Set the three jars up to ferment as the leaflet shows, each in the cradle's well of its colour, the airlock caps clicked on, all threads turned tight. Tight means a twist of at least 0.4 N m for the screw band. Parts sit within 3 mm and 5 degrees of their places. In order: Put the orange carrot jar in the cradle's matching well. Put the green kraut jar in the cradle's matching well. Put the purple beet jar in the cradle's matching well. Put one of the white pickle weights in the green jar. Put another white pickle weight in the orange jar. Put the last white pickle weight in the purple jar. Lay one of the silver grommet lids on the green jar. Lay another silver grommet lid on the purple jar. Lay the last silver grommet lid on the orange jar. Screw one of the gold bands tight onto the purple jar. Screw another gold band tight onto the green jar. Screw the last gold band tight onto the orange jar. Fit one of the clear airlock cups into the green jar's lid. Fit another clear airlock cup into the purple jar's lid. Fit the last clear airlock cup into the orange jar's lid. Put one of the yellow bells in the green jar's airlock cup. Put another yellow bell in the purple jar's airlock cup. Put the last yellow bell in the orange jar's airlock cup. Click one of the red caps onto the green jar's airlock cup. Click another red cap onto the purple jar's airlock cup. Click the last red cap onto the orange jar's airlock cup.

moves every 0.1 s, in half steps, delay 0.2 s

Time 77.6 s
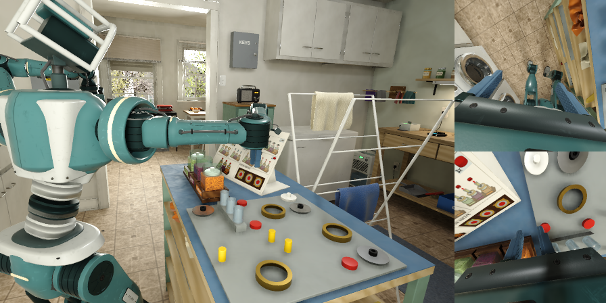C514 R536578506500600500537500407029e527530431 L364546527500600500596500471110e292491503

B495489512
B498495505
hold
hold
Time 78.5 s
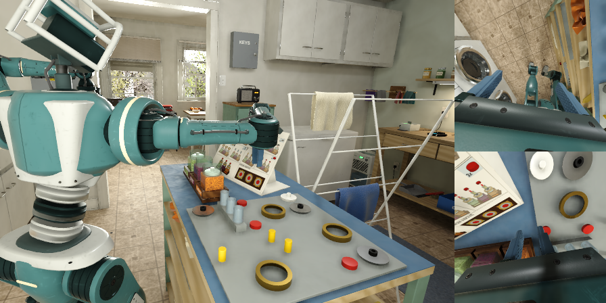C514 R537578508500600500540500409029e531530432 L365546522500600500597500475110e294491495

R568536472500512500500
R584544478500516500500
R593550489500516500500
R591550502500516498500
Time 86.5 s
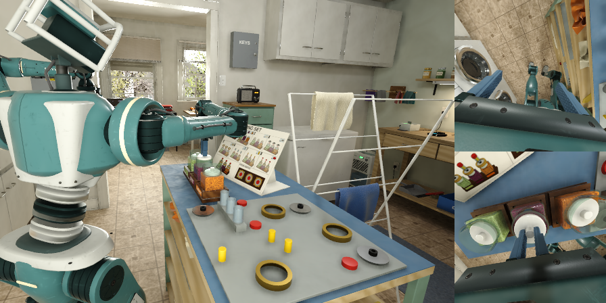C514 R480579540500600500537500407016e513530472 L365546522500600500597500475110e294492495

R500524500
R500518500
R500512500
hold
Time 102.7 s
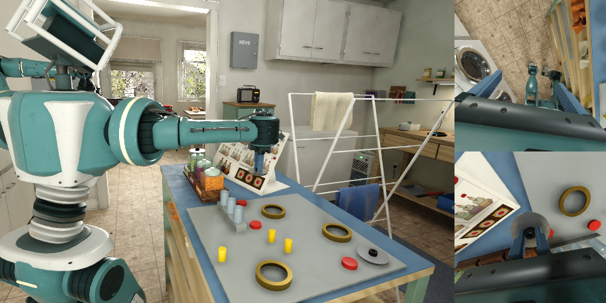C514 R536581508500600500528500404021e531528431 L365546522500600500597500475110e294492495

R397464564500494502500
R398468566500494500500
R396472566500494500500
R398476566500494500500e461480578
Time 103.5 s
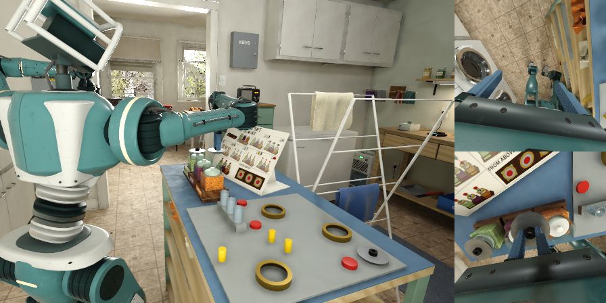C514 R490568535500600499536499407021e518521465 L365546522500600500597500475110e294492495

R468512521502498502500
R485518509
R496512504
R498504502
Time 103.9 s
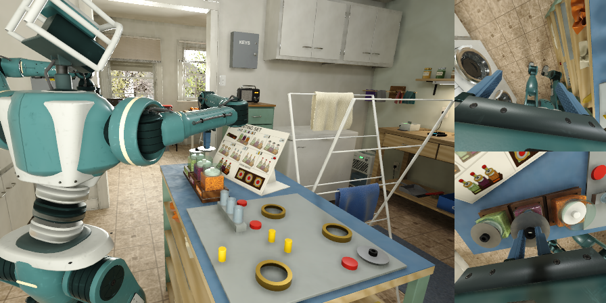C514 R482570540500600500537500407021e513521471 L365546522500600500597500475110e294492495

hold
hold
hold
R496510498
R492520497
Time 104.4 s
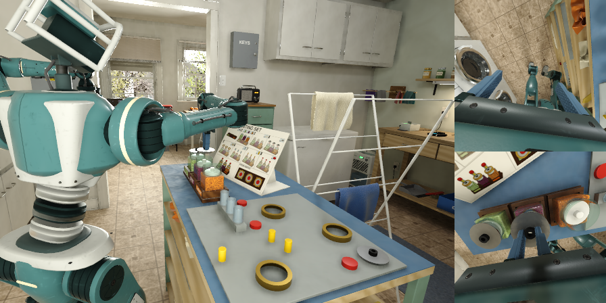C514 R482571541500600500537500407021e513522471 L365546522500600500597500475110e294492495

R489526495
R492528497
R496526498
R500522498
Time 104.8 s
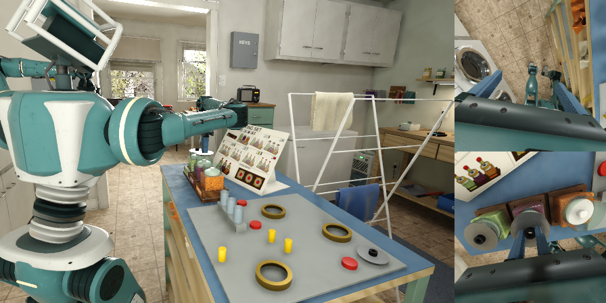C514 R480576540499600500537500407021e513524471 L365546522500600500597500475110e294492495

R500516500
R500510500
R500506500500500498500
R500502500
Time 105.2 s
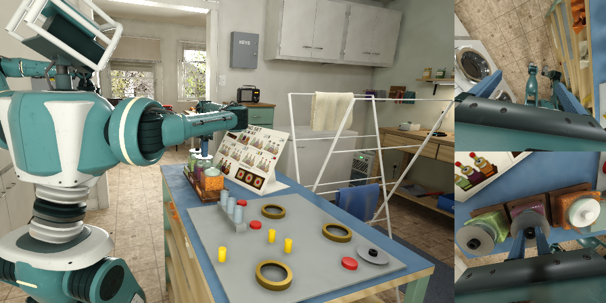C514 R480580540499600500537500407021e513526471 L365546522500600500597500475110e294492495

hold
hold
R500502500500500500521
R500500500
hold
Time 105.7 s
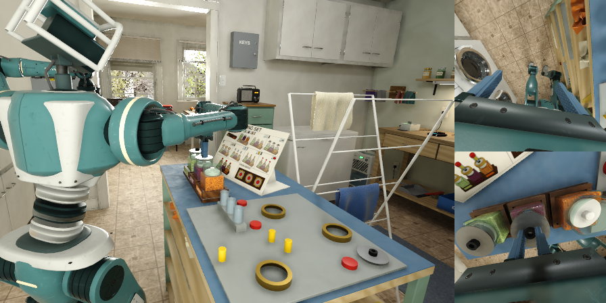C514 R480580540500600500537500407021e513526471 L365546522500600500597500475110e294492495

hold
hold
hold
hold
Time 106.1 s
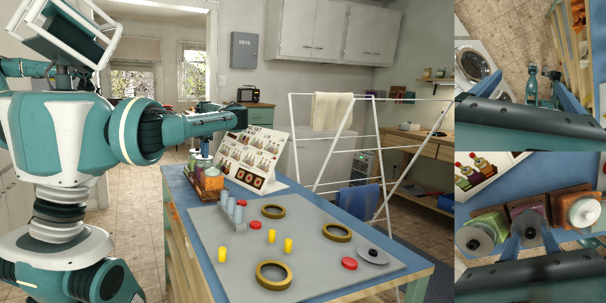C514 R480580540500600500537500407042e513526471 L365546522500600500597500475110e294492495

hold
R500488498
R502468496
R515456485500502500500
R535460465500504500500
R559474444500508498500
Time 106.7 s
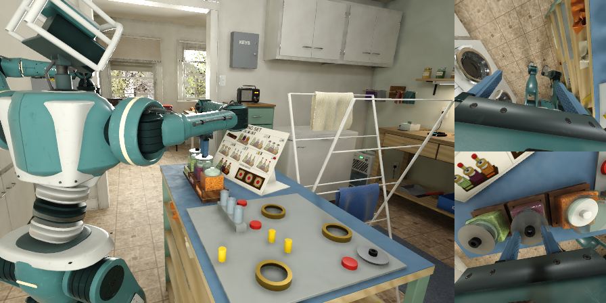C514 R480575539500600500537500407042e514523470 L365546522500600500597500475110e294492495

R575486425500510498500
R587496414500512498500
R592504409500512496500
R594510407500512496500
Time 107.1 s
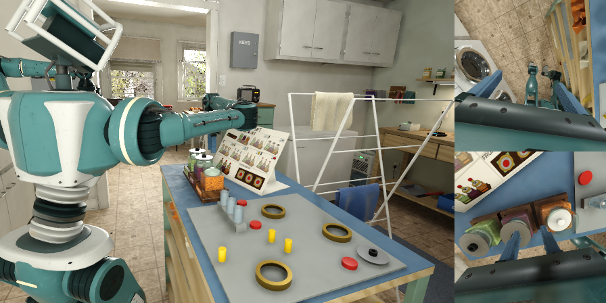C514 R494570526502600501531500405042e524523454 L365546522500600500597500475110e294492495

R594514407500514496500
R594518407500516496500
R592520407500516496500
R592520407500516496500
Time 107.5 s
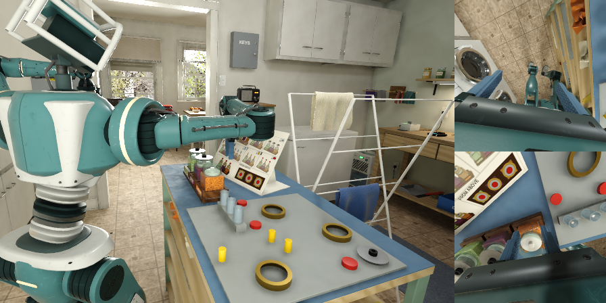C514 R514573507505600501522500402042e531527430 L365546522500600500597500475110e294492495

R592522407499516494500
R594522407499516494500
R592524407500516496500
R592524407500516496500
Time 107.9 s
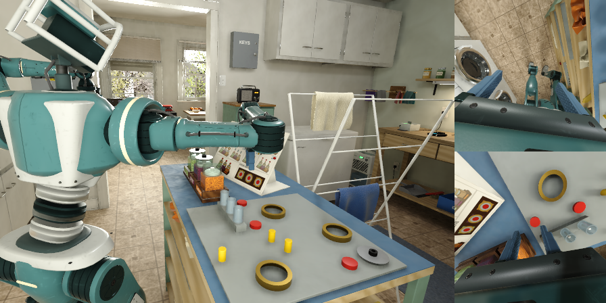C514 R534577488508600501510500401042e531530409 L365546522500600500597500475110e294492495

R592524407499516494500e480512430 Le498500500
R592524407499516494500
R592526409499516494500
R592528407497516494500
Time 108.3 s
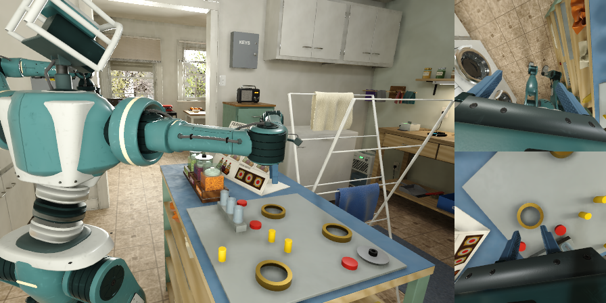C514 R554582468512599500498500400042e527532393 L365546522500600500597500475110e294492495

R592526407499516494500
R592526407499516494500e486506473
R592528407499516494500e493506485
R592528407499514494500e497504494
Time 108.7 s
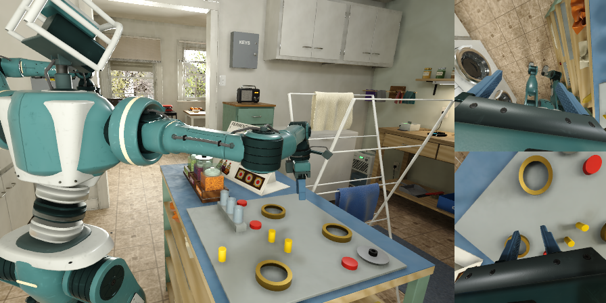C514 R574588449515599498486500401042e524533386 L365546522500600500597500475110e294492495

R592528407497514494500e503502506
R588526412498514496500
R583526418500512496500
R572524429500508496500
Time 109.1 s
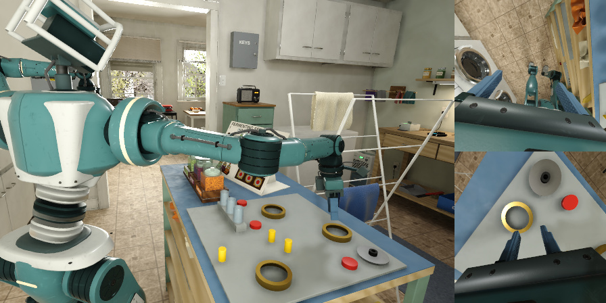C514 R594594429517598495476500403042e524533387 L365546522500600500597500475110e294492495

R559520444500506496500
R543518462500504496500
R524520480
R511518493500502498500
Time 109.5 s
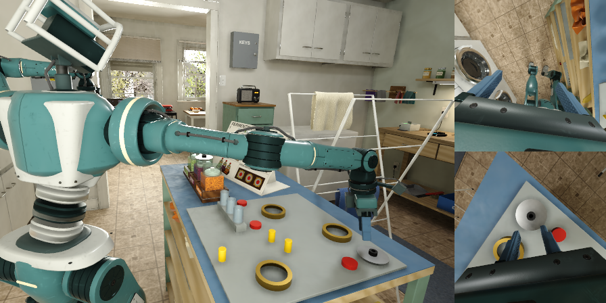C514 R608599415519598494470500405042e528533395 L365546522500600500597500475110e294492495

hold
hold
hold
hold
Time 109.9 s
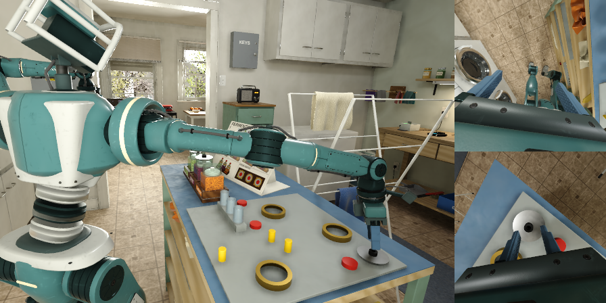C514 R611602413519598494469500405042e528533397 L365546522500600500597500475110e294492495

hold
R504514502
R506526503
R508530503
R506526501500500498500
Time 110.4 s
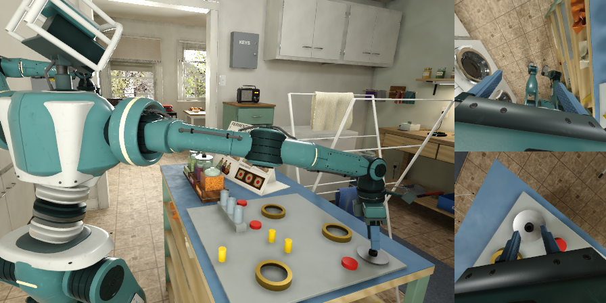C514 R611604414519598494469500405042e529533400 L365546522500600500597500475110e294492495

R504518500
R502512500
R502508502
hold
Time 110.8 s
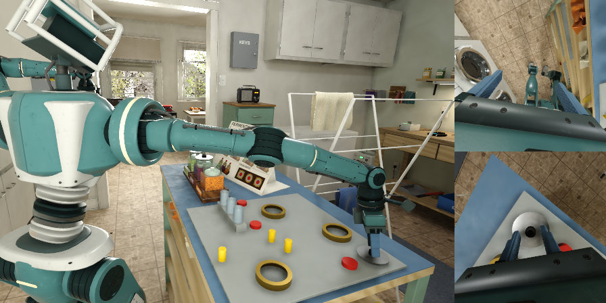C514 R612609414520598494469500405042e530533403 L365546522500600500597500475110e294492495

R500500500
hold
hold
hold
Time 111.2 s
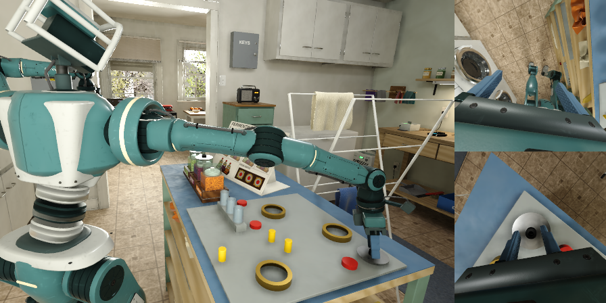C514 R612610414520598494469500405042e530534404 L365546522500600500597500475110e294492495

R498502500
hold
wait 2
R500500500498500500460
R500500500498500500460
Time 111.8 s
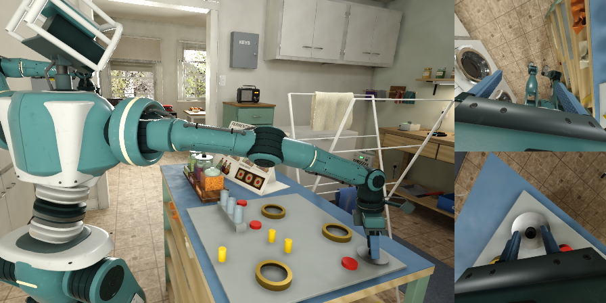C514 R612610414520598494469500405042e530534404 L365546522500600500597500475110e294492495

R500500500500500500464
hold
hold
hold
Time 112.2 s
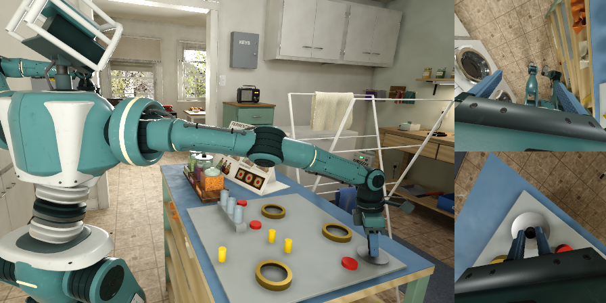C514 R612610414520598493469500405021e530534404 L365546522500600500597500475110e294492495

R496490502
R491472507500498502500
R474456518500496502500
R455448536500492502500
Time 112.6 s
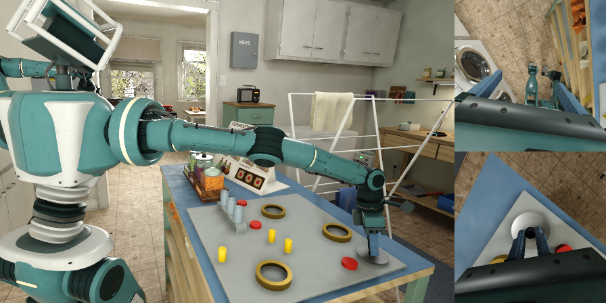C514 R611609414520598493469500405021e530533403 L365546522500600500597500475110e294492495

R437444556500490500500
R420446570500488500500
R411452578500486500500
R405460583500484502500e486500473
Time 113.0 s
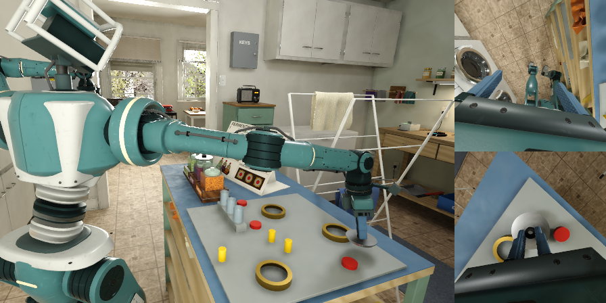C514 R603598421520598495474500403021e525533390 L365546522500600500597500475110e294492495

R403466583500482504500e490504483
R401470585500482504500e498504496
R401472585500482502500e505500508
R400472588500482502500e509496515
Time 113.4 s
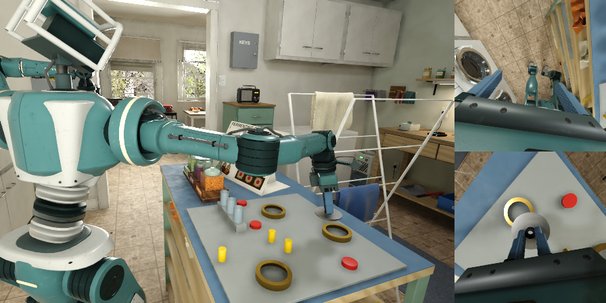C514 R581587440521598497486500401021e522532382 L365546522500600500597500475110e294492495

R398476588500480504500e514496527
R400478588500480504500e517500535
R400478589500480502500e524496548
R398478588498480502500e525496558
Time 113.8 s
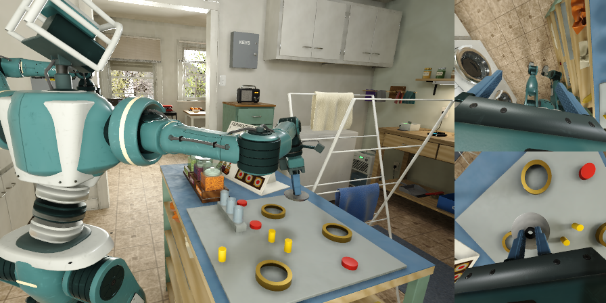C514 R562582455522598500498500400021e523532384 L365546522500600500597500475110e294492495

R399480586498480502500
R400478588500482502500
R401478585500482502500
R401480585500482502500
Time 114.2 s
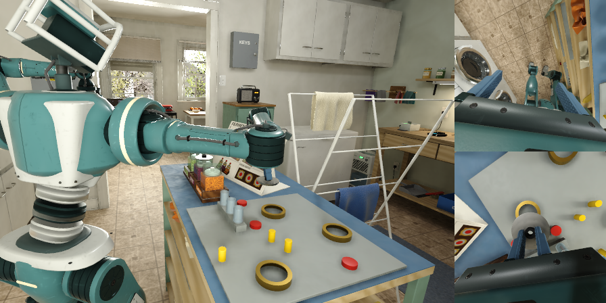C514 R538576475521598503514500401021e529531400 L365546522500600500597500475110e294492495

R401480585500482500500
R399480586500484500500e504482610
R403482583500486500500e496478611
R411484578500486500500
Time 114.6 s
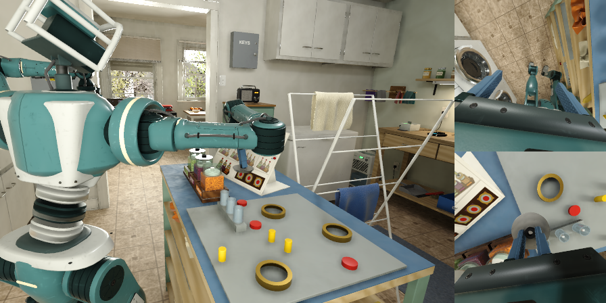C514 R517572493520598505527500404021e532528423 L365546522500600500597500475110e294492495

R422488567500488502500
R437490554502492502500
R455498538502494500500
R474510522
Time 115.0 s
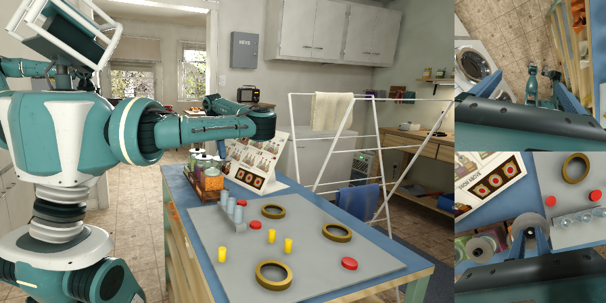C514 R500569507520598506535499406021e530525439 L365546522500600500597500475110e294492495

R489514509
R498510502
R500502500
hold
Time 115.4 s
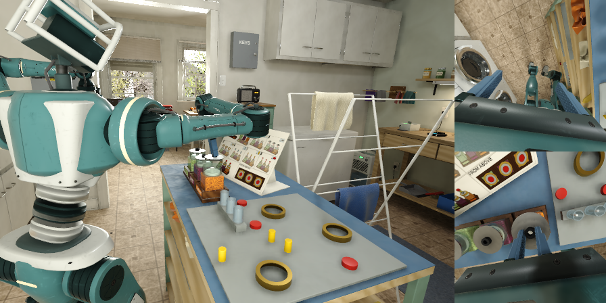C514 R494570512520598508537500407021e527525447 L365546522500600500597500475110e294492495

hold
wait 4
R502498500
hold
hold
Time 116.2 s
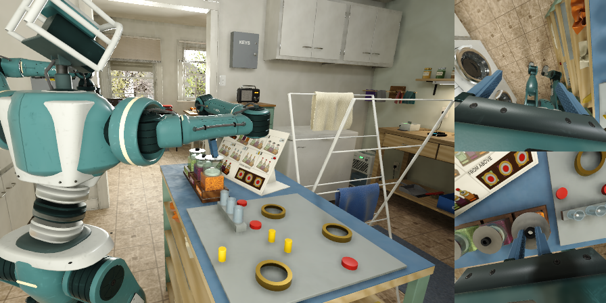C514 R494571512519598508537500407021e527525447 L365546522500600500597500475110e294492495

hold
R494508497
R488518495
R487524493
R491526495
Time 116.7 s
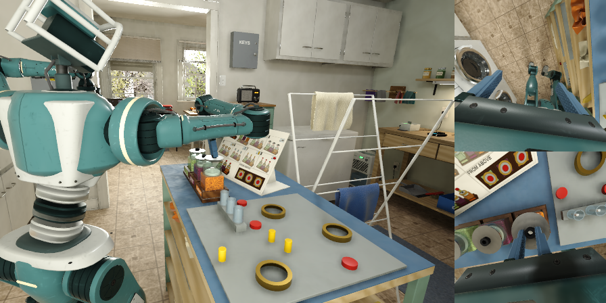C514 R493572512519598508537500407021e527526447 L365546522500600500597500475110e294492495

R496524496
R500520498
R500516500
R500512500
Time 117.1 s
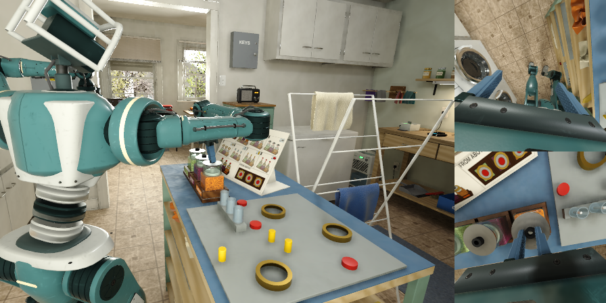C514 R491577511519598508537500407021e528527447 L365546522500600500597500475110e294492495

R500506500
hold
hold
R500500500500500500540
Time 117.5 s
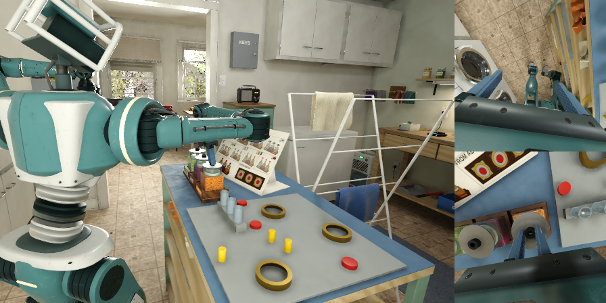C514 R491579511519598508537500407021e528528447 L365546522500600500597500475110e294492495

R500498500500500500540
R500498500500500500540
R500498500500500500540
R500500500500500500540
R500500500500500500540
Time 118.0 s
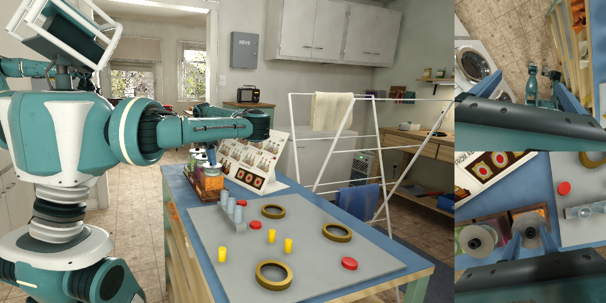C514 R491578511519598508537500407047e528528447 L365546522500600500597500475110e294492495

R500500500500500500540
R500500500500500500540
R500500500500500500532
hold
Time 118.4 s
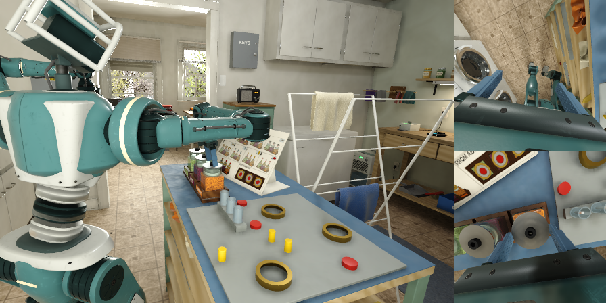C514 R491578511519598508537500407083e528528447 L365546522500600500597500475110e294492495

hold
hold
hold
hold
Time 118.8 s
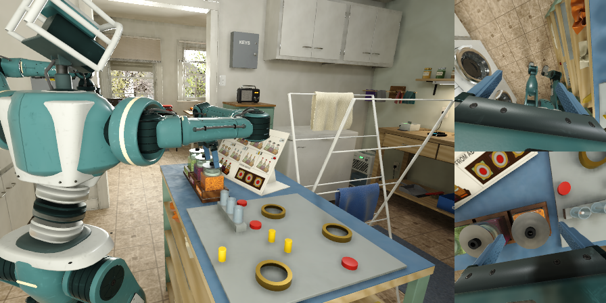C514 R491578511519598508537500407110e528528447 L365546522500600500597500475110e294492495

R502492500
R506478497
R517474488
R534482475498502502500
R553490463498506502500
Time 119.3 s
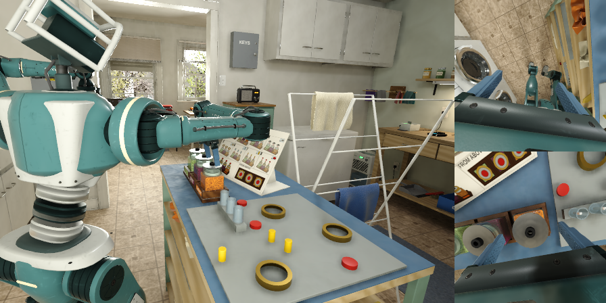C514 R493575510519598508537500407110e528527445 L365546522500600500597500475110e294492495

R572494451500508504500
R585496440498510504500
R594500431498512504500
R600506429499514506500
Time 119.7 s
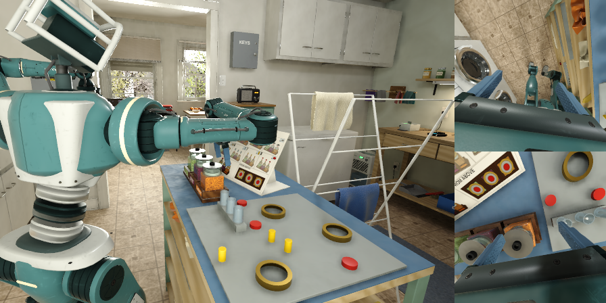C514 R505573502518598507533501406110e531528434 L365546522500600500597500475110e294492495

R604510428499516506500
R604514428499516506500
R602518428499516506500
R600520429499516506500
